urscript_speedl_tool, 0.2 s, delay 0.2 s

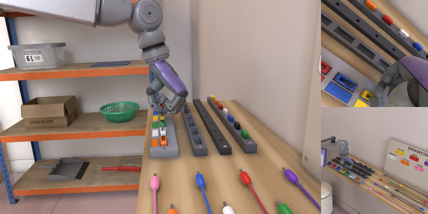R -8 189 583, -39 92 0, 92 39 -7, 0, tips 18 41 104, 20 53 102, 7 33 78, -8 29 71, -17 31 63. Base. Camera 212, -1 28 96, 100 5 0

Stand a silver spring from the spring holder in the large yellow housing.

speedl(in_tool([0.000, 0.000, 0.000, 0.00, 0.00, 0.00]), a=5)
rq_move(254)
set_thumb([0.000, -0.010, 0.005])
set_index([0.000, 0.010, 0.005])
set_middle([0.000, 0.000, 0.000])
set_ring([0.000, 0.000, 0.000])
set_little([-0.004, 0.003, -0.002])
set_base([0.000, 0.000, 0.00])
